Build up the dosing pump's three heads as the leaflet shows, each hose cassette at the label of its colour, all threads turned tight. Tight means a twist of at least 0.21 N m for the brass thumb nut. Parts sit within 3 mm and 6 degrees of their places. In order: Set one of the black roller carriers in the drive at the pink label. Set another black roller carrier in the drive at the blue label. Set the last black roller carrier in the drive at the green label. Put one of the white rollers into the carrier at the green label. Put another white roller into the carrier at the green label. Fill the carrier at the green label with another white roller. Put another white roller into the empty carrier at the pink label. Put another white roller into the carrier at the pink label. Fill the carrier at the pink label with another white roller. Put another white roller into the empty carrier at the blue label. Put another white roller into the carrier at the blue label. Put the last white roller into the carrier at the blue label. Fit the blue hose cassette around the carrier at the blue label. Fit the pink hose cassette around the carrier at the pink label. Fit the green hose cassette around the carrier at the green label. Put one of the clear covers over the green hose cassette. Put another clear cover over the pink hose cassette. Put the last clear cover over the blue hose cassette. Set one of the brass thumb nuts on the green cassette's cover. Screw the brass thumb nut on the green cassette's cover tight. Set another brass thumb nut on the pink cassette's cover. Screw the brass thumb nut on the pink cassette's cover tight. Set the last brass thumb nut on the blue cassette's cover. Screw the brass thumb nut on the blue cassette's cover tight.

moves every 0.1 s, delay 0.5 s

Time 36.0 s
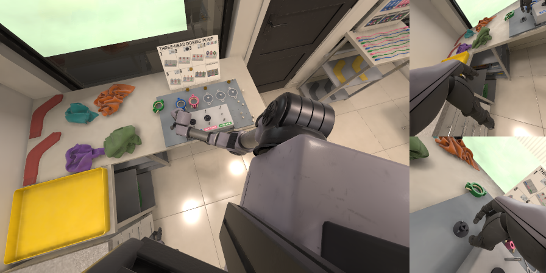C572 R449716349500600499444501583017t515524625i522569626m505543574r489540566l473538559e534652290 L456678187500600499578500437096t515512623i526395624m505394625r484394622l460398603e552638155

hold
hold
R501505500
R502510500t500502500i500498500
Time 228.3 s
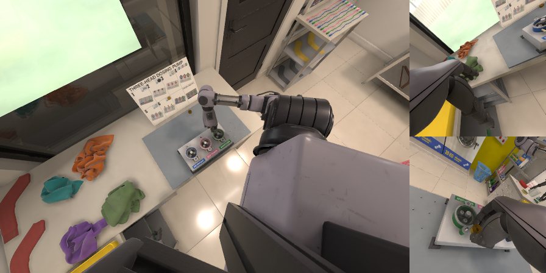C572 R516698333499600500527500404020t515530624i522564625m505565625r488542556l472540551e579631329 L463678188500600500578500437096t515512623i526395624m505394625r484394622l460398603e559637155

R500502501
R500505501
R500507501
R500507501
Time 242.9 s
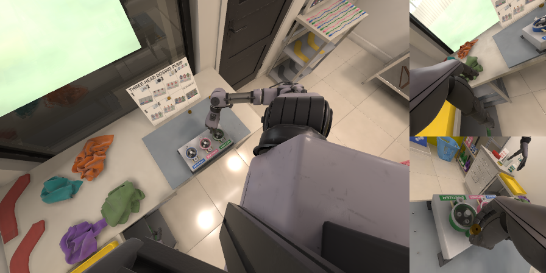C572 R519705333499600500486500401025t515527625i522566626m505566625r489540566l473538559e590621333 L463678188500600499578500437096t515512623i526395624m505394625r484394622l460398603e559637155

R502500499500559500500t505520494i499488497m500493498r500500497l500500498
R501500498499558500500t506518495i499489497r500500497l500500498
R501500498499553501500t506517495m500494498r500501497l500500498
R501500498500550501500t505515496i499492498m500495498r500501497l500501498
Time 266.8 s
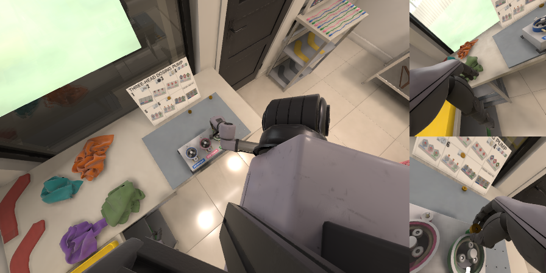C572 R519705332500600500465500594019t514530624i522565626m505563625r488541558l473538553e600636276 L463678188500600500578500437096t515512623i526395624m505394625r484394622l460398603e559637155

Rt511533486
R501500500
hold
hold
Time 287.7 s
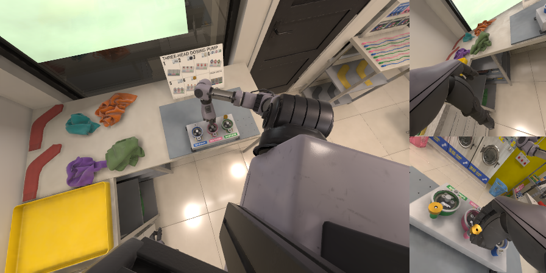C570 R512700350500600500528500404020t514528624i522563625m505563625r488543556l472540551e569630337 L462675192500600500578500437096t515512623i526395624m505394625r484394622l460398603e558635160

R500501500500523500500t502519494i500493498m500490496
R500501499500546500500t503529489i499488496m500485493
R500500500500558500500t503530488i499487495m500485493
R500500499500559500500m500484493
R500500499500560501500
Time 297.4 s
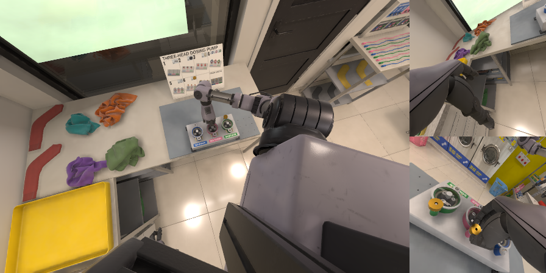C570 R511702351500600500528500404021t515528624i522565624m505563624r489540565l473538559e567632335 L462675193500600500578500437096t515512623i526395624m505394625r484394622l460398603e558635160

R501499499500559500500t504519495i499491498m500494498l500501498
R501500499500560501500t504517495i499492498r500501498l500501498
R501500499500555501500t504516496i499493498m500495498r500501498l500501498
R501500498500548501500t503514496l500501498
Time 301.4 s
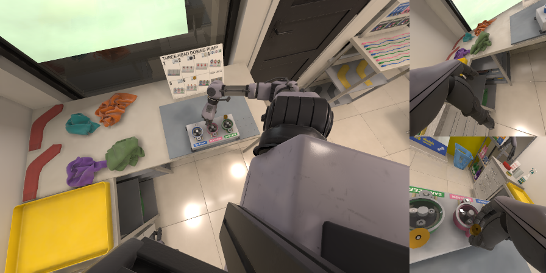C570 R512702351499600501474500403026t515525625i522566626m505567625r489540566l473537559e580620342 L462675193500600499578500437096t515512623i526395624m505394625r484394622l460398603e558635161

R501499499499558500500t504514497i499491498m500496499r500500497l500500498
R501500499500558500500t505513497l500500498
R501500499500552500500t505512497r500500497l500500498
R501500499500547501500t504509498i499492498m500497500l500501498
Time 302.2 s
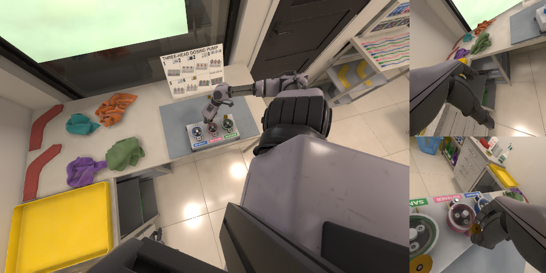C570 R511702351501600501426501433019t513529624i522565626m505562624r489540561l473538555e590610345 L462675193500600500578500437096t515512623i526395624m505394625r484394622l460398603e558635160

R500500498501548500500t502502499r500500503l500500502
R500500499501553500500t502504499i499494499
R500500499501556500500m500497500
R500500500501559500500t502507499i499493498m500496499
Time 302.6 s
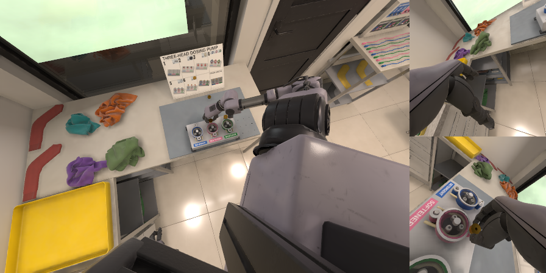C570 R511702351501600500401501489020t515528625i522565626m505562625r488541557l473539553e601610336 L462675193500600500578500437096t515512623i526395624m505394625r484394622l460398603e558635160

R500500500501560500500r500501498l500500499
R500500500501559500500
R500500499501559499500t501506498i499495498
R500500499500558499500t500504499i500496499m500499500
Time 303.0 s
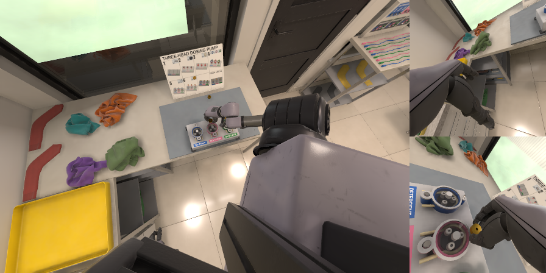C570 R512702350501600499415501553022t515528624i522565626m505564625r488541560l473539554e604623314 L462675192500600500578500437096t515512623i526395624m505394625r484394622l460398603e558635160

R500500499500559499500t500501500i500499500r500500501
R500500499500549499500t500499500i500500501m500501500
R500500499500508499500i500501500
R501500500500467499500t501499500
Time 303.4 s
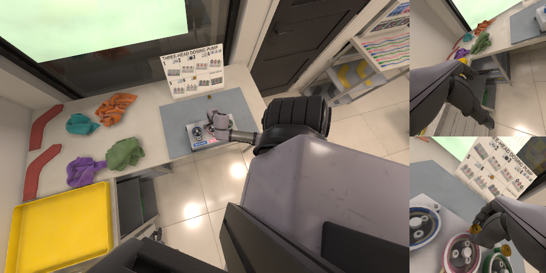C570 R511702351499600499483500599021t516528625i522564626m505563625r488542559l473539553e590639294 L462675192500600499578500437096t515512623i526395624m505394625r484394622l460398603e558635161

R502500499500447499500i500501499m500500499
R500499500501443500500t500496500i500503500m500503500
R499499500500442501500t500495500i501507499m500506500r500499502l500499502
R500500500500441501500t499497500i501505500r500498504l500499504
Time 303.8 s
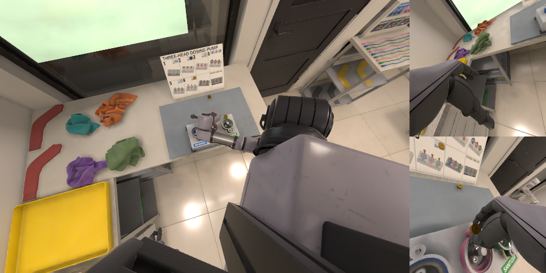C570 R511702351499600500557501582023t515527625i522565626m505564625r488542559l473539553e570647291 L462675193500600500578500437096t515512623i526395624m505394625r484394622l460398603e558635161

R500499500500441501500i500502500r500499505l500499505
R500499500500442501500i500499500r500499504
R500499500499444501500l500500502
R500499500499446501500l500500501
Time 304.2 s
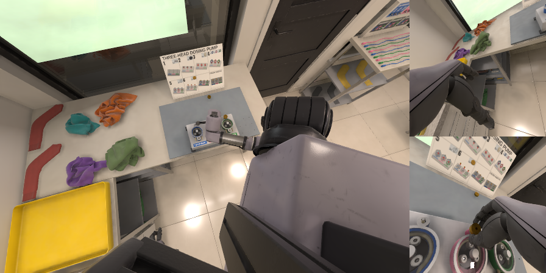C570 R511702351501600500500500600026t516525625i522568626m505566625r488542559l473539553e585642291 L462675193500600500578500437096t515512623i526395624m505394625r484394622l460398603e558635160

R499499501500452501500r500500501
R499499501500457500500
R500500500499460500500
R500500501499459500500
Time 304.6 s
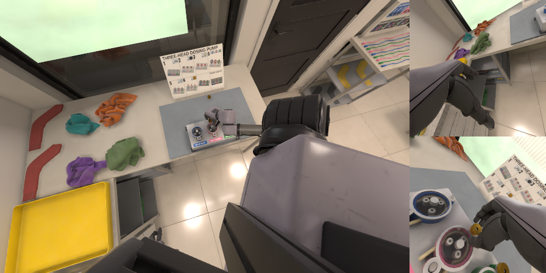C570 R512702350501600500426500567034t515522625i523572626m505570625r489540564l473538558e602627308 L462675193500600500578500437096t515512623i526395624m505394625r484394622l460398603e558635160

R500500501499459499500
R499499500499457499500
R499498499499450500500
R499498499499444500500t500503500i500497500m500499501
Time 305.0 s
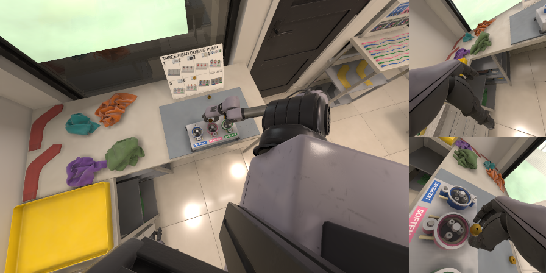C570 R512703350500600501400500503034t515522625i523571626m505570625r489540566l473538559e603613330 L462675192500600500578500437096t515512623i526395624m505394625r484394622l460398603e558635160

R498498499499441500500t500506500i499494500m500496501
R498499499499441499500t500506500m500495500
R499499500499441499500t500505500i500495500m500494500
R499499500499448499500t500505499i500498499m500498499
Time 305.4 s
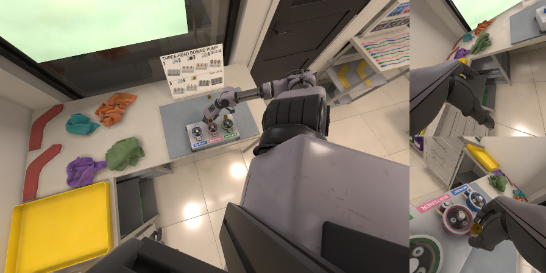C570 R512703351501600501415501447034t515522625i523571626m505570625r489540566l473538559e594608344 L462675193500600500578500437096t515512623i526395624m505394625r484394622l460398603e558635160

R499499499499468498500t501513496i500495498m500496498r500500497l500500498
Rt501518494i499492497m500494497
R500499499500498499500t500517495i499493498r500500497l500500497
Rt500517495i499492498m500493498r500500497
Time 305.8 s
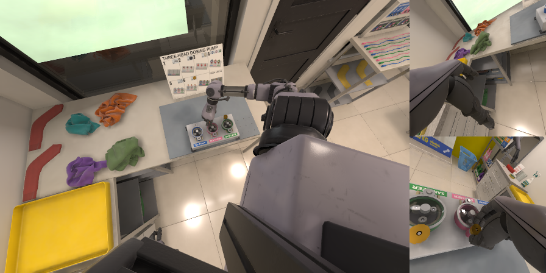C570 R512702351499600501480501402025t515527625i522566626m505567626r489540566l473538559e579622341 L462675193500600499578500437096t515512623i526395624m505394625r484394622l460398603e558635161

R499499498l500500498
R499499498500507500500t500516495i499493498m500494498r500500497l500500498
R499500499500527500500t500515496i500494499m500495498r500501497l500500498
R499500499500547500500t500514496i500495499m500496498l500501498
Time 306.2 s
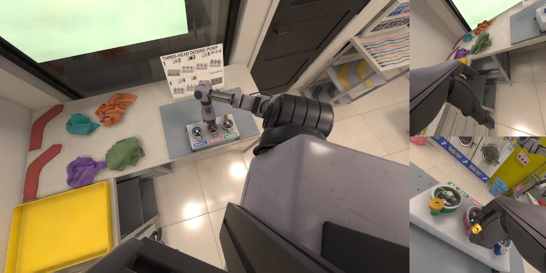C570 R512702351500600500527500404020t516529624i522564625m505564624r489540564l473538558e567632335 L462675193500600500578500437096t515512623i526395624m505394625r484394622l460398603e558635161

R499499499499557500500t501513497i500496499r500501498l500501498
R499499499499558501500t501511497m500496499r500501498l500501498
R499500499500558501500
R500500500500557500500r500501499l500501499
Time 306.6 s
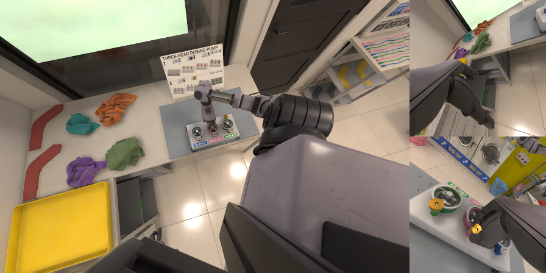C570 R512702351500600500525500403020t516529624i522563625m505563625r489540560l473538555e568631335 L462675193500600500578500437096t515512623i526395624m505394625r484394622l460398603e558635160

R500500500500551501500t501510497i500496499r500501499
R500500500500545501500l500501499
R499500500501541501500t502510498
R499500500501542501500
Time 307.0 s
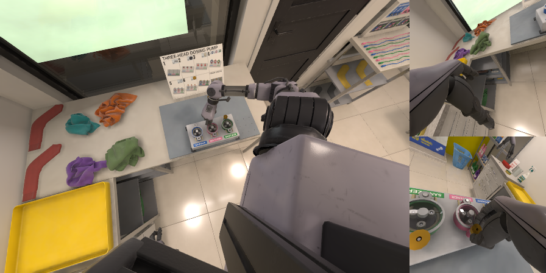C570 R512702351501600500453501412020t515529624i522563625m505564625r488541557l473539552e584616344 L462675193500600500578500437096t515512623i526395624m505394625r484394622l460398603e558635160

R499500500501542501500
R500500500501545500500
R500500500501549499500
R500500500501554499500t501508498i500496499m500496498
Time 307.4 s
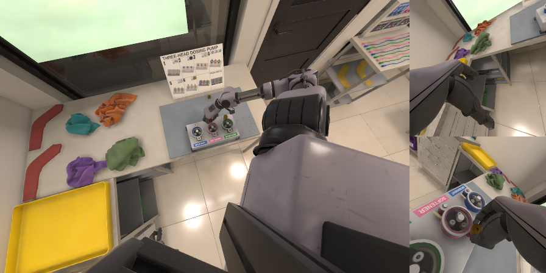C570 R512702351501600500406501465020t515529624i522564625m505565625r488543556l472540551e597607342 L462675193500600500578500437096t515512623i526395624m505394625r484394622l460398603e558635160

R500500501501557500500t501507498
R500500501502559500500i500496499
R501500501501559499500
R501500501501559499500t500504499i500498499m500498499
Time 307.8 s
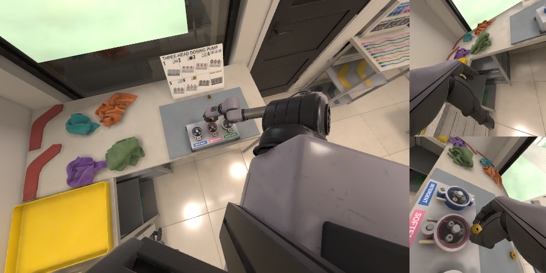C570 R512702350500600499403500525020t515529625i522564625m505565625r488543556l472540551e604617324 L462675193500600500578500437096t515512623i526395624m505394625r484394622l460398603e558635160

R501500501500558498500t500501500i500499500m500499500
R500500499500538498500t499500500i500501500m500501500
R501500500500494499500i500501500m500501500
R502501500501458499500t500499500i500501500m500501500
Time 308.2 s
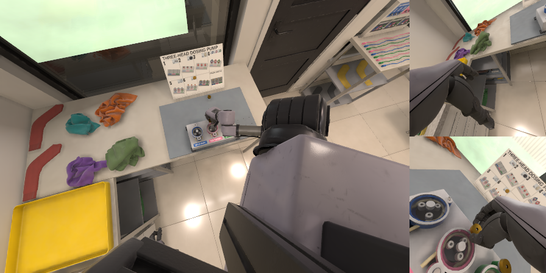C570 R511702350499600499449500586021t515529624i522564625m505565625r488543556l472540551e598633301 L462675192500600499578500437096t515512623i526395624m505394625r484394622l460398603e558635161

R503500500501444499500t500498500i500502500m500501500
R500499500500440500500t500496500i500505500m500505500
R499499500499441501500t500495500i501505500r500498504l500499504
R500499500499443501500r500497506
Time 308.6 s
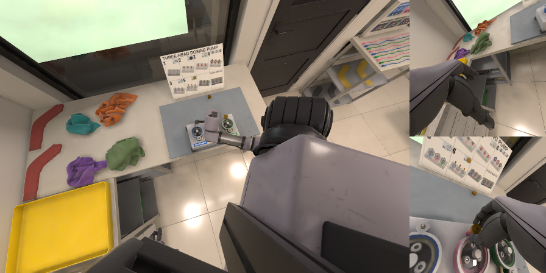C570 R511702351499600500521501598023t515528625i522565625m505566625r488543556l472540551e580644290 L461675193500600500578500437096t515512623i526395624m505394625r484394622l460398603e558635161

R500499500500444501500t500499500i500501500r500498507l500499505
R500499500500446501500r500500506l500499504
R499499500499451501500r500500504l500499504
R499499500499457501500
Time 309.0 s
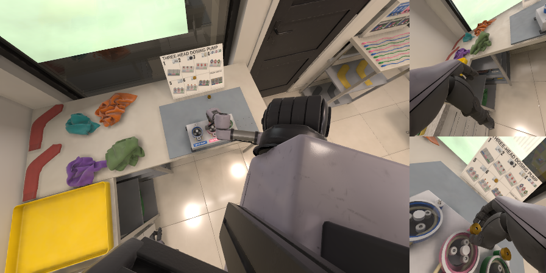C570 R512703351501600500454500589028t515526625i522568625m505568625r488543556l472540551e597634299 L462675193500600500578500437096t515512623i526395624m505394625r484394622l460398603e558635160

R500499500499459500500r500500501
R500499500500459500500l500500501
R499499501500458500500
R498499500499454500500
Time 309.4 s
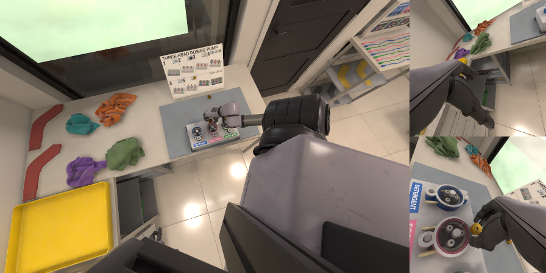C570 R512703350501600501404501529034t515523625i523572625m505571625r489540564l473538556e604619321 L462675193500600500578500437096t515512623i526395624m505394625r484394622l460398603e558635160

R499498499498448500500i500499500
R499498499498443501500t500505500i500496500m500497501
R499499499499442501500t500506500i500495500m500496501
R499499500500441500500t500506500i500495500m500495500
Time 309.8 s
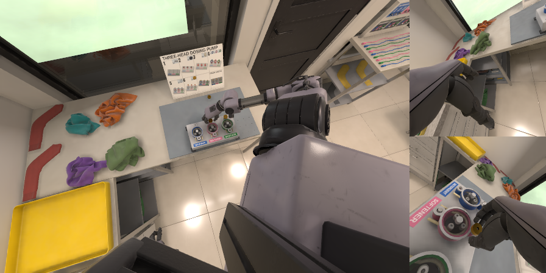C570 R512703351501600501404501470034t515523625i523572625m505571625r489540566l473538559e598608340 L462675193500600500578500437096t515512623i526395624m505394625r484394622l460398603e558635160

R499500500500441499500t500502500
R498499500500466499500t500507498i500498499m500497498r500500499l500500499
R498500498500511499500t501514495i500495498m500495497r500500497l500500497
R502500500500544499500t501518495i500494498m500494498
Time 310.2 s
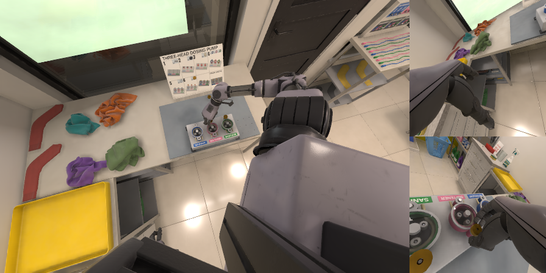C570 R512703351500600501447500415032t515524625i523570625m505571625r489540566l473538559e586614344 L462675193500600500578500437096t515512623i526395624m505394625r484394622l460398603e558635161

R502500499499556500500t503520494i499493498m500494498r500500497l500500498
R501500498499559500500t505521493i499491498m500494498r500500497l500500498
R501500498500560500500t505522493i499490497m500493497l500500498
R501500498500556501500t505520494m500493498r500500497l500500498
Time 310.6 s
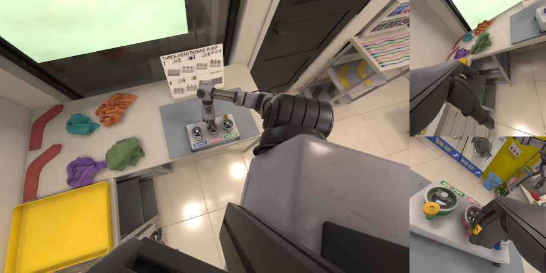C570 R511702350499600500516500401023t515527625i522565625m505565625r489540566l473538559e570629337 L461675192500600499578500437096t515512623i526395624m505394625r484394622l460398603e558635161

R501500498500549501500t505519494i499491497m500494498l500501498
R501500498500544501500t505517495i499492498r500501497l500501498
R501500498500542501500t504515495m500495498l500501498
R500500497500542502500t504514496r500501498l500501498
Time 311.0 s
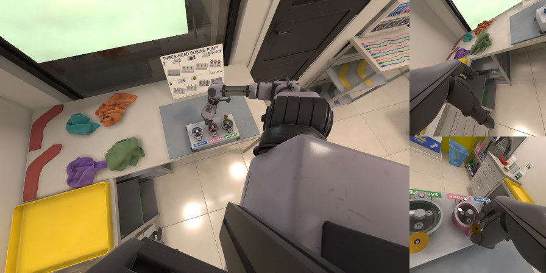C570 R511703351501600501449501414019t513530624i522565625m505563624r489540562l473538556e585615344 L462675193500600500578500437096t515512623i526395624m505394625r484394622l460398603e558635160

R500500497501543501500m500496499r500501499
R499500497501546501500i499492498r500501499l500501499
R499500497501551501500t503513497r500501499
R499500498501554501500
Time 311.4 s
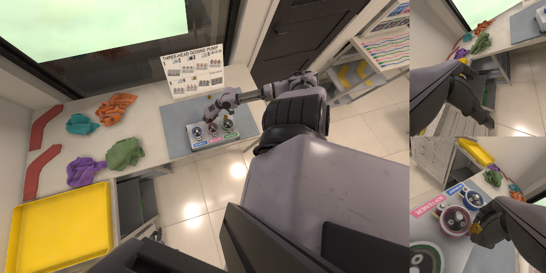C570 R512703351502600500405502470019t514530624i522565625m505563624r488541558l473539553e597608341 L462675193500600500578500437096t515512623i526395624m505394625r484394622l460398603e558635160

R499500498501557500500t503512497i499492498
R499500499501559500500t503511497i499493498
R498500499501558500500t503510497m500497499
R498500499501559500500i499494498
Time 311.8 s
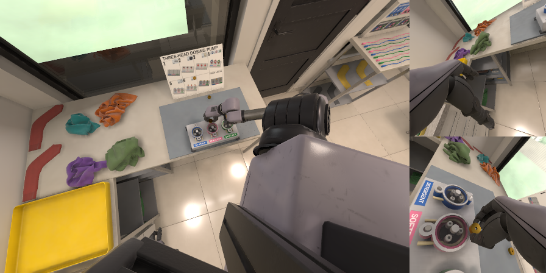C570 R512703351501600500405501530019t515530624i522565625m505563624r488542556l472540551e604619322 L462675193500600500578500437096t515512623i526395624m505394625r484394622l460398603e558635160

R498500500500558500500t502509498i499495499m500498499
R498500500500558500500t501504499i500498499m500499499
R498500500501557500500t500501500i500501500m500500501
R498499500501526499500t501500500m500501500
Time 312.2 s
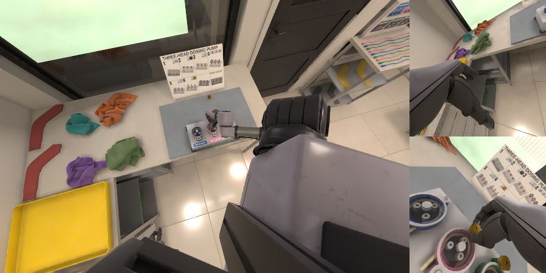C570 R512703351501600500454501589019t515530624i522565625m505563624r488543556l472540551e597634299 L462675193500600499578500437096t515512623i526395624m505394625r484394622l460398603e558635161

R499499501500481499500t501500500i500501500m500501500
R501500500500452500500t501499500i500501500m500500499
R501500500500442500500t500498500i500502500m500501500
R500500500500440500500t500494499i500505500m500505500r500499502l500499501
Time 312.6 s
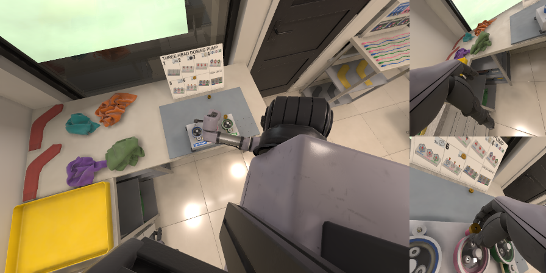C570 R512703350499600499535501594020t515529624i522565625m505563624r488543556l472540551e576645290 L462675192500600499578500437096t515512623i526395624m505394625r484394622l460398603e558635161

R499499501500441501500t499495500m500506501r500499505l500499504
R500499500500442501500r500499505l501498505
R500499500500441501500i500499500r500499506l500498505
R500499499499443502500i500499500r500499505l500499504
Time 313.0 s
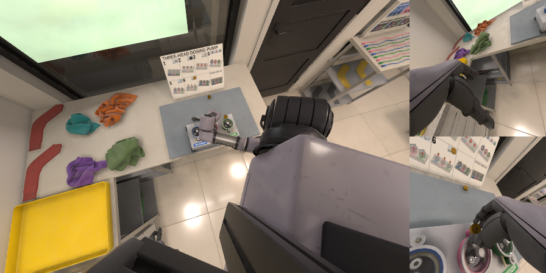C570 R512703350500600500529500596023t516527625i522567625m505564624r488543556l472540551e577645290 L462675192500600500578500437096t515512623i526395624m505394625r484394622l460398603e558635160

R500499500499446502500t500501500r500499504l500500503
R499499500499450501500l500500502
R499499500499454501500r500500501
R499499501499457500500
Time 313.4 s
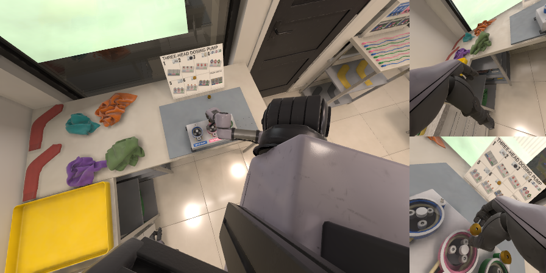C570 R512703351502600500448501586034t515522624i523572625m505570625r488541560l473539555e597633300 L462675193500600500578500437096t515512623i526395624m505394625r484394622l460398603e558635160

R500500501500459500500
R500499500499460500500
R499499500499458500500
R499498500499453500500
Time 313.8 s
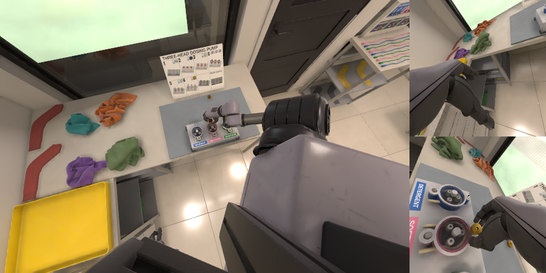C570 R512703350501600500403501525033t515523625i523571625m505571625r489540565l473538559e604618323 L462675193500600500578500437096t515512623i526395624m505394625r484394622l460398603e558635160

R499499499499447500500t500502500m500499500
R499499499499442500500t500505500i500497500m500496500
R499499499499441500500t500506500m500495500
R499499500499440499500t500505500i500496500m500495500
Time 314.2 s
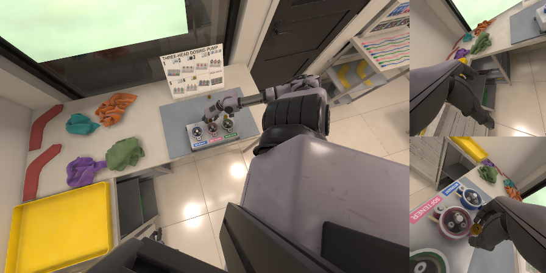C570 R512703351501600501406501466033t515523625i523571625m505571625r489540566l473538559e597608341 L462675193500600500578500437096t515512623i526395624m505394625r484394622l460398603e558635160

R499499500499442499500t500500499i500496500m500496500
R498499499499461499500i500496500
R499499499500482499500t500504499i500501500m500499500
Rt501515497i500497499m500495498r500500499l500500499
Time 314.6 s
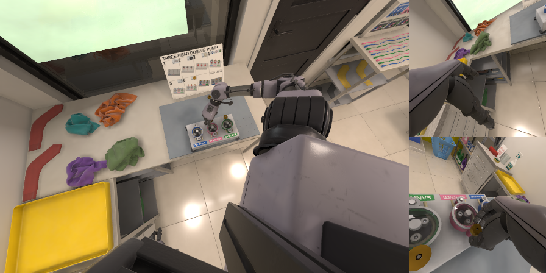C570 R512703351500600501452501412030t515525625i523570625m505569625r489540566l473538559e585616344 L462675193500600499578500437096t515512623i526395624m505394625r484394622l460398603e558635161

Rt502521494i500493498m500493497r500500497l500500497
R500500499500501499500t502517495i500494498m500494497
R500500498500519499500t502517495m500493497r500500497l500500498
R500500498500541500500i500494498r500500497l500500498
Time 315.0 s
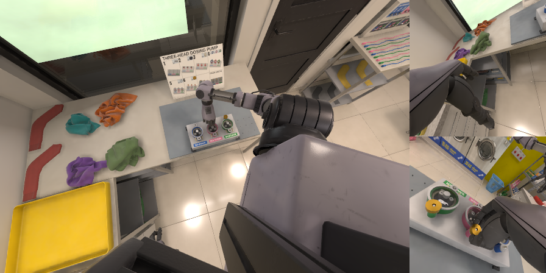C570 R511703350498600500524500403024t515526624i522565625m505564625r489540566l473538559e568631335 L462675192500600499578500437096t515512623i526395624m505394625r484394622l460398603e558635161

R501500499499555500500t502519494i500494498l500500498
R501500499499559500500i499493498r500500497l500500498
R501500498499560501500t503519494l500501498
R501500498500559501500t504518495i500494499r500501497l500501498
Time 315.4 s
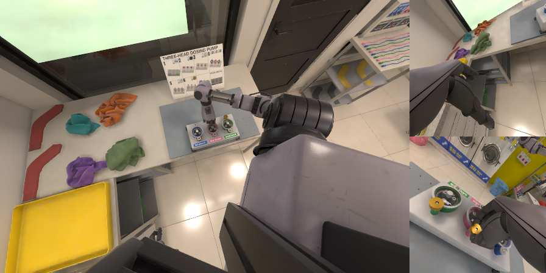C570 R511703351500600500528500404019t514529624i522565625m505563625r489540563l473538557e567632335 L462675193500600500578500437096t515512623i526395624m505394625r484394622l460398603e558635160

R501500499500555501500l500501498
R500501498500547501500t504516495l500501498
R500501498500544501500t503515495r500501499
R500500498500543501500t502514496m500494498l500501499
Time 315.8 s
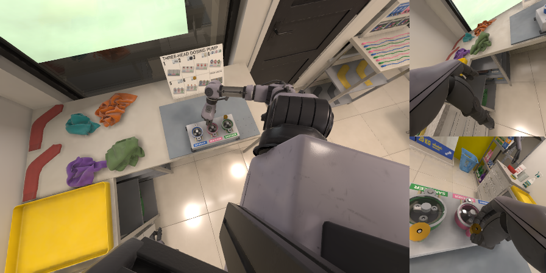C570 R511703351501600501462501408019t514530624i522565624m505563624r489540560l473538555e582619343 L462675193500600500578500437096t515512623i526395624m505394625r484394622l460398603e558635160

R499500498500542501500r500501499
R499500498500544501500t502513496i500494498r500501499
R499500498501547501500m500495498
R499500499501551501500
